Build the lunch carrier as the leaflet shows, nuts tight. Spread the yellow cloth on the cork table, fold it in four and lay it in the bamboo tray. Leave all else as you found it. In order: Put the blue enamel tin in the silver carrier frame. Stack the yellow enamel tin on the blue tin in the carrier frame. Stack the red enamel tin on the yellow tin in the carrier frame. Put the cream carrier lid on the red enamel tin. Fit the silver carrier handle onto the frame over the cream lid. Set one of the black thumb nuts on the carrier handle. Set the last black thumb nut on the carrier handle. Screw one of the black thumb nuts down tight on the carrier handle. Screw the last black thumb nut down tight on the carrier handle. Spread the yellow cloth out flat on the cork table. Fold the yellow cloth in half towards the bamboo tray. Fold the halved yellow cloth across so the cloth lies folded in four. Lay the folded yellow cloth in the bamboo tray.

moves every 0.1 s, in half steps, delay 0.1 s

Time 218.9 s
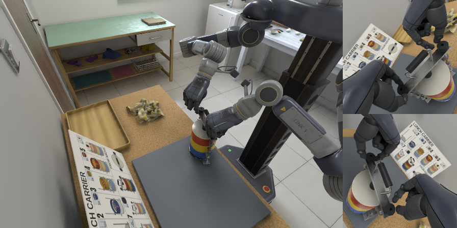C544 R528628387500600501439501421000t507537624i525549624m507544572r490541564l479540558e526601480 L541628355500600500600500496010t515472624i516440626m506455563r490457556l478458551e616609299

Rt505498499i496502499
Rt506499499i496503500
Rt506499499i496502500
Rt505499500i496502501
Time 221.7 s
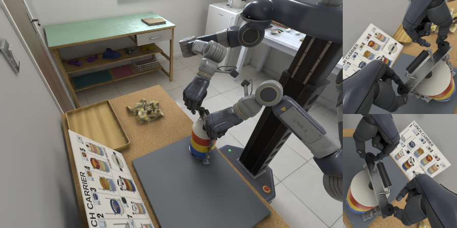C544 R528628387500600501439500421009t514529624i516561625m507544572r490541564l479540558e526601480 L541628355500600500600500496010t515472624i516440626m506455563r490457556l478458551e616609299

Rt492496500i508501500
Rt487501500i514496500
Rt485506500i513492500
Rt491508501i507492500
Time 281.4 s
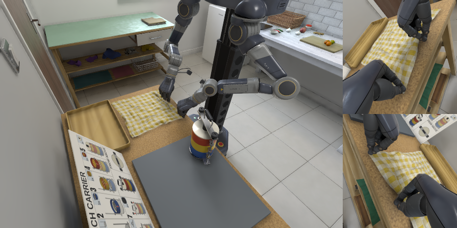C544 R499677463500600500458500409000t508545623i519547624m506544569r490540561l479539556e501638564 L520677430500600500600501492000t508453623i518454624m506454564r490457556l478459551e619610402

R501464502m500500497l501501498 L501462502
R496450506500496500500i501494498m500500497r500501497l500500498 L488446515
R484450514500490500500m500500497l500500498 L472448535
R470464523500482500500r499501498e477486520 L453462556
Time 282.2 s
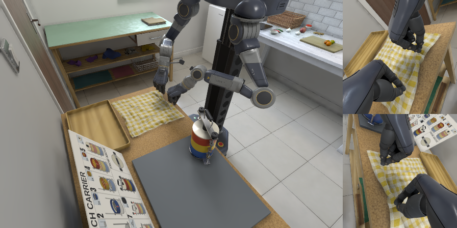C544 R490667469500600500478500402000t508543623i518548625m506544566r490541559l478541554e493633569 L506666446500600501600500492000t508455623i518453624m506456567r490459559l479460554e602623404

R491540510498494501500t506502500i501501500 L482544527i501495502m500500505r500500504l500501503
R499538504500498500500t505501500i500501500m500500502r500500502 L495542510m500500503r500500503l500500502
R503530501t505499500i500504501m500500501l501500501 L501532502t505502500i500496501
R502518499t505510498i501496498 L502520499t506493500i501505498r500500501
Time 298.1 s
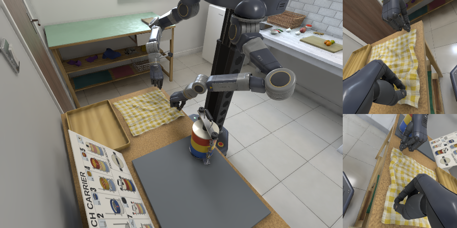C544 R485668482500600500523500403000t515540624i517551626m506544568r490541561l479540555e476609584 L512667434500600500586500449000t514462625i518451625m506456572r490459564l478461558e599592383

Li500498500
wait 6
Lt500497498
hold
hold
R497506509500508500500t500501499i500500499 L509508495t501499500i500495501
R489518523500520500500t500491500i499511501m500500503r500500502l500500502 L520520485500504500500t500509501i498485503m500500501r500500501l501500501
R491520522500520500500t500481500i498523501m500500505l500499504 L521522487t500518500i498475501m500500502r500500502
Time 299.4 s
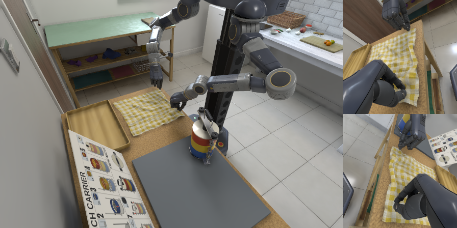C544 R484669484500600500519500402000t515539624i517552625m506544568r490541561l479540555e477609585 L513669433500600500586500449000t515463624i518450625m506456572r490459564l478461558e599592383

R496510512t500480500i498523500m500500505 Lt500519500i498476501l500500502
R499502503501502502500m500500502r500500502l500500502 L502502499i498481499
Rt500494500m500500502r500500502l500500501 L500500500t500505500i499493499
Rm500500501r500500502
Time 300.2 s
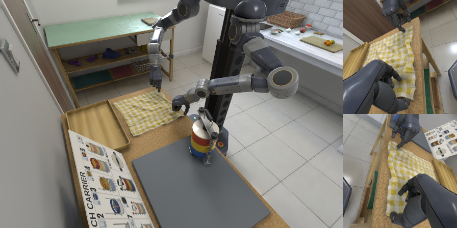C544 R483671486500600500512500401026t514518624i515576625m506544574r490541565l478539559e481611588 L515671432500600500585500448026t515482624i515424626m506456574r490459566l478461560e600591383

Rt500501500i500498500 L503502501
R501508504500502500500 L504508501i500501500
R498520507i500499500 L506518498
R498526507498502501500 L506524498
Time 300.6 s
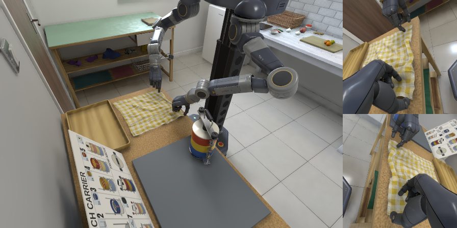C544 R483673486500600500512500401025t515519624i515574625m506544574r490540566l479539559e482611588 L516673432500600500585500448026t515481624i515425626m506456574r490459566l478461560e601591383

R499528504 L502526499t500499500i500501500
R501520502 L501518502
hold
Rt501501500
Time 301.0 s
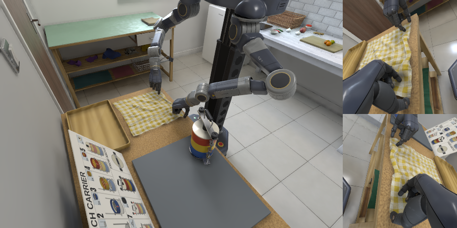C544 R482677487499600499511499401025t514519624i515574625m506544574r490540566l479539559e483612589 L516676431499600500585501448025t514481624i515426625m506456574r490459566l478461560e600593384

hold
Lt501499500i500501500
R500508500t501505500i500496500 Lt501495500i500505500
R501508497 L501506502
R501508496i500496500 L497506503
R501508496i500496500 L497508503t500494500i500506500
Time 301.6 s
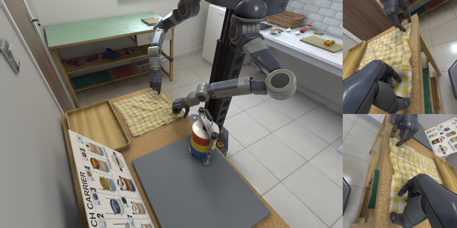C544 R482677486500600500511500401025t515518624i515572625m506544574r490540566l479539559e483612588 L516676432499600500585501448023t515480625i515428626m506456574r490459566l478461560e600594384

R502508493i500496500 L497508503i500506500
R502508493t501502500i500496500 L497508503i500506500
R502508493i500496500 L495508504t501492499i501506500
R502508493i500496500 L495508504t501491499i501507500
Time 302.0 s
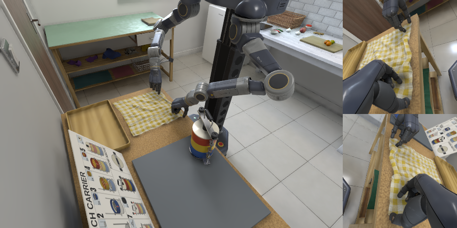C544 R482677485500600500511500401025t515516625i515568625m506544574r490540566l479539559e483613587 L515676432500600500585500448022t514481625i515432626m506456574r490459566l478461560e599595384

R502508493t500503500i500497501 L497508503i501506500
R503508495t500503500i500497501 L497508503t500493500i500506500
R503508495i500497500 L499508503t500495500i501506500
R503508495i500496500 L499508503t500495500i501505500
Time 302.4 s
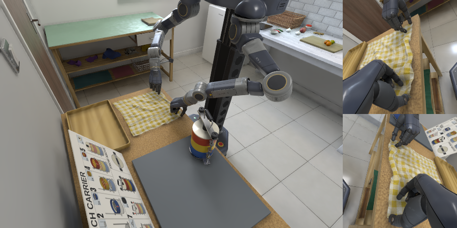C544 R482677484500600500511500401025t515513625i516563625m506544574r490540566l479539559e482614586 L513676433499600501585501448011t515474624i515439626m506456574r490459566l478461560e598596384

R502508493i500496500 L499508503t500493500i501507500
R502508493 L497508503t500491499i501507499
Rt500505499i500497500 Lt500489499i501508499
Ri500497501 Lt500492498i501507498
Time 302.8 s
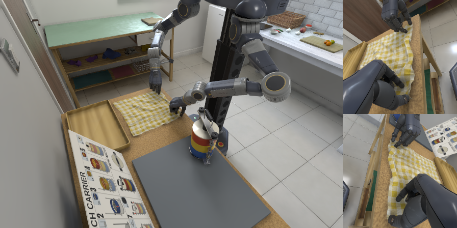C544 R483677482499600500511500401024t515511625i516557625m506544574r490540566l479539559e482615585 L512676433500600500585500448010t515475626i516444627m506456574r490459566l478461560e597596384

R502508499i500497501
Rt500502500i500496500
Ri501495499 Lt501483496i501505498l501500499
Rt500504500i500497499 Lt502470490i503518491m500500497r500500497l501500498
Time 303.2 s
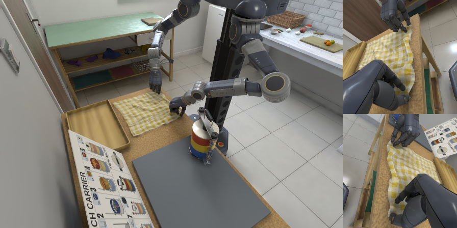C544 R483677482499600499511499401017t515516624i517552626m506544574r490540566l479539559e482615584 L512676433501600500585499448005t515474625i517452624m506456574r490459566l478461560e597597384

Rt501516498i502486495m500500498r500501498l500500499 Lt504458483i506528483l501500497
Rt503530493i505474487m500500497r500500497l500500497 Lt504465483i505525483m500500497
Rt504541487i507467479m500500497r500500497l501500497 Lt505465483m500500497r500500497l500500497
Rt504537487m500500497r500500497 Lt506465483m500500497
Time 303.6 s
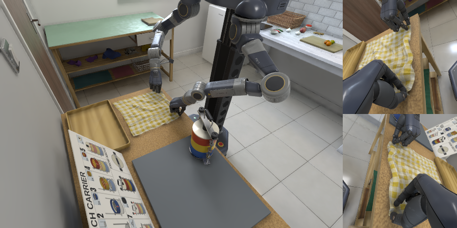C544 R483677482499600500511500401004t514522624i519538621m506544573r490540565l479539558e482615584 L512677434501600500585499448000t513465624i519459622m506456571r490460563l479461557e597597384

R501504497t504535487m500500497r500500497l501501497 Li505524484m500500497r500500497l500500498
Rt504535487m500500497r500500497 L497502499t507465483m500500497r499500497l501499498
Rt504536486m500500497r500500497 Lm500500497l501499498
Rm500500497r500500497l500500498 Lt509464483i506526482m500500497r500499497l500499498
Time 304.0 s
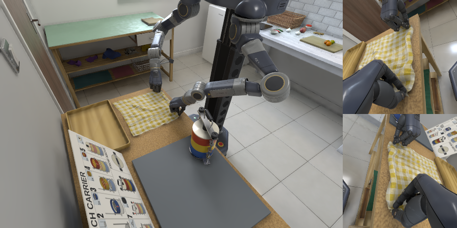C544 R483677482500600500511500401000t514526623i519537620m506544569r490540561l479539555e482615584 L512677434501600500585500448000t511464623i519459622m506456568r491460560l479461555e597597384

Rt505536486m500500497l500500498 Lt509480490i504515488m500500497l500500498
Rm500500497r500501498 Li503514489r500499498l500499498
Rm500500497l500501499 Lm500499498
R497500499t505533487i505479485m500501498r499501499l500501499 L502496499t509485493i503510492r499499499l500499499
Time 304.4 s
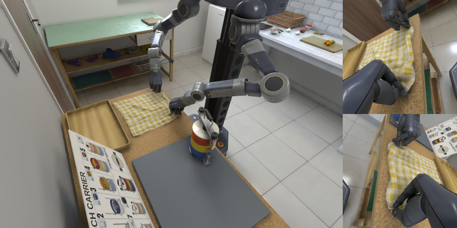C544 R483677482500600500511500401000t513527623i519538621m506544566r491540558l479540553e482615584 L512677434500600500585500448000t509447617i521470616m506456565r490459557l479460552e597597384

R496488499t505530490i504482488m500501498r499501499 L501484497t508489496i502508495
R498482501t506525492i503485491l500501499 L499480498t507492498i501506497r500498499
Rt510517495i502490494r500501499 Lt507493498i501505497
Rt506504499i500498499r500501499l500501499 Lt507493498
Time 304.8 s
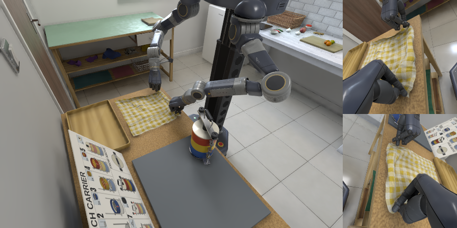C544 R482675482500600500511500401000t511546618i521528615m506545563r490541557l479541552e481614585 L512675433500600500585500448000t509447618i520467618m506455563r490458556l478458551e597596384

Rt506503500i501496497 Lt508493498i502507496
Rt506502500i501496497r500501499 Li501506496
Ri501497498 Lt508492497
Ri500499500 Lt508492497
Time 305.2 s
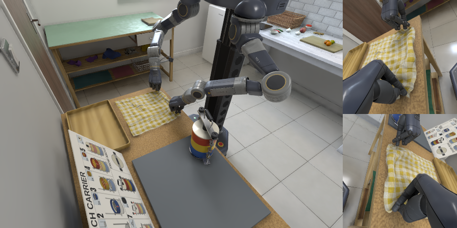C544 R482675482500600500511500401000t510545619i521529615m506545562r490542556l478542551e481614585 L512674433500600500585500448000t509449619i520466619m506455563r490457556l478458551e597595384

Ri500500501 Li501506497
Lt508493497i501505497
Rt506502500
Rt506501500i501496497
Ri500498499
Li501505497
Lt507494498
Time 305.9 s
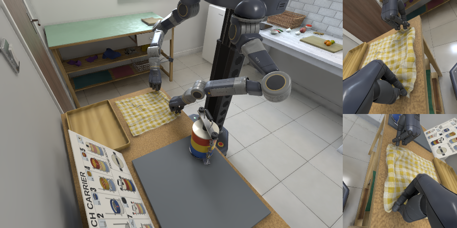C544 R482675482500600500511500401000t510545619i520530616m506545562r490543556l478542551e481614585 L512674433500600500585500448000t509448619i520466618m506455563r490457556l478458551e597595384

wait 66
R501486504500504500500t506502500i500501500 L502482499500492500500i501504497
R503472508500508500500t505496502i498511505m500499503r500499502l500499501 L504466499500482500500t507503501i499494502m500500502r500501502l500501501
R504464511500512500500t505486504i496526509m500498507r500499503l501499503 L506464498498474501500t505518505i496476507m500501507r500502506l501501503
R504462511500516500500t505479505i495535509m500499507r500499506l501498508 L504470499498470501500t504526505i495465507m500502509r500504507l501502507
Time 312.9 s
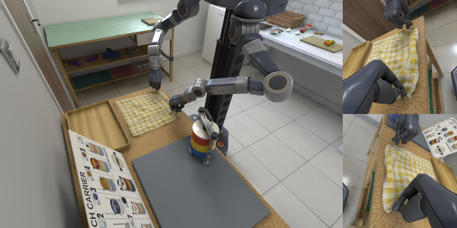C544 R482672483500600500508500400000t510545619i521530616m506545563r490542556l478542551e482614586 L512671433500600501588500453000t509449619i520466618m506455563r490457556l478459551e600596385

R503476508500512500500i495532509m500500506r500499505l500498505 L502482499500480500500t505525505i496468507m500500506r500502507
R501492504i496529507m500501506l500499503 Lt505520504i497473506m500500502
Ri498513501r500500502l500500502 Lt503508501m500500502r500499503l500500502
Rm500500502r500500502 Li499497500m500500502r500500502l500500502
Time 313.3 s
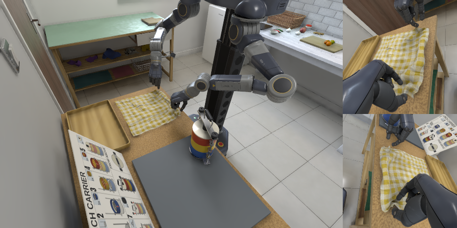C544 R483667484500600500500500400013t515526624i516563625m506544571r490541562l478539557e485614588 L512667433500600500594500466014t513474624i516433625m506456572r490460564l479461558e605601389

Ri500503500m500500501 Lm500500502
Rr500500502l500500501 Li500499500
Rr500500502 Lt500506501i501492501m500500506
Lt500517502i501483502m499493528
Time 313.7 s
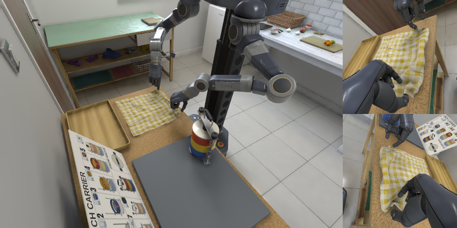C544 R483667484500600500500500400018t515524624i515570625m506544574r490541564l478540559e485614588 L512667433500600500594500466018t515476624i515430625m506456574r490460566l479461560e605601389

Lt500528500i504474500m498466546
Lt501529498i505473498m498442543
Lt501521497i506481497m501446524
Li505490498m502469505
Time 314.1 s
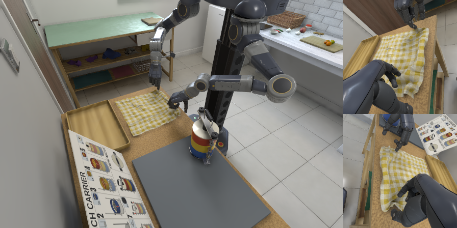C544 R483667484500600500500500400018t515524624i515570625m506544574r490541566l478540559e485614588 L512667432500600500594500466071t515502625i519404626m505428620r490460566l479461560e605601389

Lm502488500
hold
Ri500501500 Lm500497500
Rt500495501i500508502m499500506
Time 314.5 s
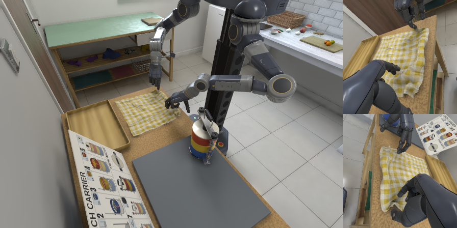C544 R483667484500600500500500400018t515524624i515570625m506544574r490541566l478540559e485614588 L512667432500600500594500466096t516512623i524394624m506394625r490460566l479461560e605601389

Rt500483502i501518502m499504524
Rt500471500i503528500m498528544
Rt500471498i506525498m498551543
Rt500479497i506517498m499551526
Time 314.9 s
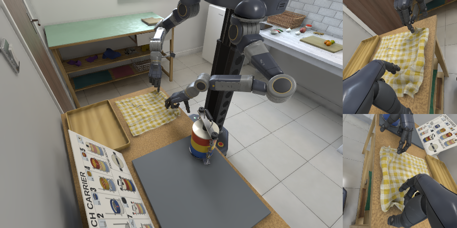C544 R483667484500600500500500400044t515509626i516587627m505548599r490541566l478540559e485614588 L512667432500600500594500466096t516512623i524394624m506394625r490460566l479461560e605601389

Ri505509498m503538508
Ri503504499m503519500
hold
Rt500505501i501494500m501492499 Lt499494501i500505501m500506500
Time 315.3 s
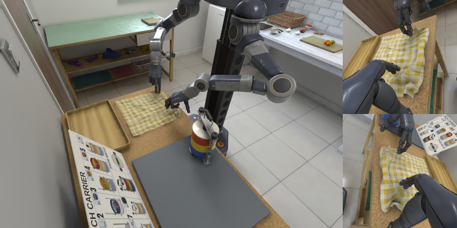C544 R483667484500600500500500400096t515488623i523605625m506604625r490541566l478540559e485614588 L512667433500600500594500466096t516512623i524394624m506394625r490460566l479461560e605601389

R503500501500502500500t500511501i500488501m500488500 L501502502t499488501i500512501m500512500
R504502501500506500500t500515501i500487500m500487500 L501504502t500484501i500514501m500512500
R504502501500506500500t500513500i500488500m500487500 L499506503500502500500t500487500i500512500m500512500
R504502501500506500500t500512500i500488500m500488500 L499506503t500488500i500511500m500512500
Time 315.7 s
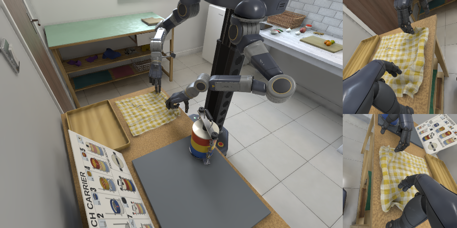C544 R483667484500600500498500400077t515501624i523592625m507593625r490541566l478540559e486615588 L512668433500600500594500466078t515499624i524407626m506405625r490460566l479461560e605601389

R503502501501506502500t500513500i500487500m500488500 L501506502t500486500i500511500m500512500
R503502501500506500500t500504500i500499500m500499500 L501506502t500492500i500511500m500512500
R504502501500506500500t500509500i500498500m500497500r500500499 L499504503500502500500t500495500i500504500m500505500
R504502501500506500500t500503500i500496500m500495500r500499500 L499504503t500497500i500505500m500505500
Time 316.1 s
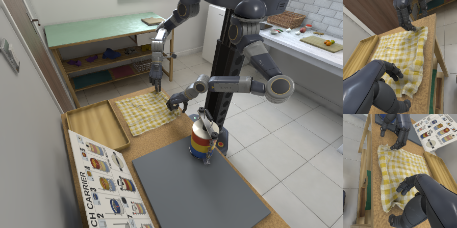C544 R483668484500600500493500400055t515512624i524582625m507582625r490541566l478540559e488617588 L512669433500600500594500465051t515486624i524421626m506420625r490460566l479461560e604602389

R503502501500506500500i500495500m500495500 L501506502m500503500
R503502501t500502500i500495500m500496500 L501506502500502500500m500502500
R503502501500504500500t500508499m500497499l501500500 L501504502t500501500
R503504501500506500500t500499500i500499500m500499500 L501504502t500496500i500503500m500502500
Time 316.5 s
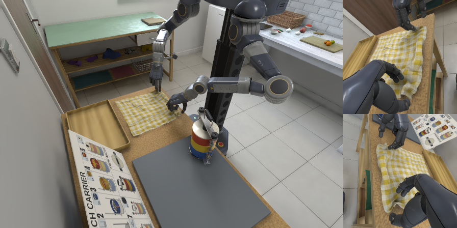C544 R484668484500600500490500401047t515515624i524578625m507577625r490540566l478540559e489618588 L511670433500600500593500464045t515483624i524424626m506423625r490460566l479461560e603602389

R503504501500506500500t500500501 L501504502t500499500i500500499m500501500
R504504501500506500500t500498501 L501504502i500499500
R504504501499506503500 L501504502
R503504501 L501504502i500499500
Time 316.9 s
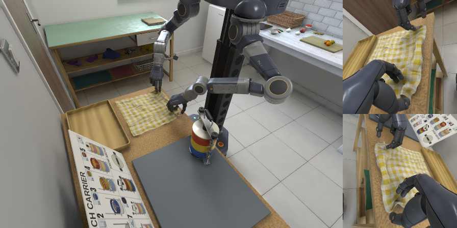C544 R484670484500600500485500401044t515517625i524576625m507576625r490540566l479540559e491620588 L511672433501600500593500464043t515482624i524424625m506424625r490460566l479461560e603603389

R503504501500504500500t500500499 L501504502
R503504501500506500500 L501504502
R503504501500506500500 L501504502498502501500
R503506501500504500500 L501506502
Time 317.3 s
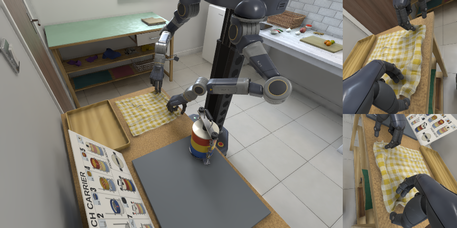C544 R485671484500600500481500402044t515517624i524576625m507576625r490540566l479540559e494621588 L511673433500600500593500464044t515482624i524424625m506424625r490460566l479461560e603603389

R503518501 L501512502
R503528501 L500516500
R503528501 L500518500
R503522501 L501514502
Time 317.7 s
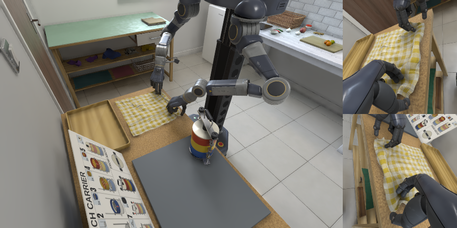C544 R485675484500600500480500402044t515517624i524576625m507576625r490540566l479540559e495622588 L511676433500600499593500463044t515482624i524424625m506424625r490460566l479461560e602604390

L503508501
R501504502
hold
Li500500501m500499501
Rt500505500i500495500m500496500 Lt500495500i500504500m500504500
hold
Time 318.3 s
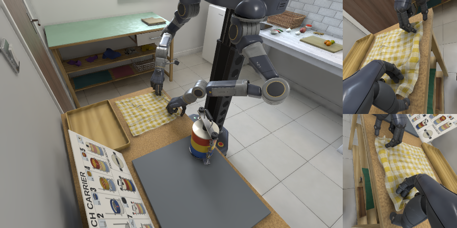C544 R485677484500600499480499402044t515517624i523576625m506576625r490540566l479540559e496623588 L511676433500600500593500463043t515482624i523424625m506425625r490460566l479461560e602605390

Rm500496500 Li500505500m500505500
Rt500504500i500495500m500496500 Lt500495500m500505500
Rt500504500i500494500m500496500 Lt500495500m500505500
Rt500504500m500496500 Lt500495500i501500500m500505500
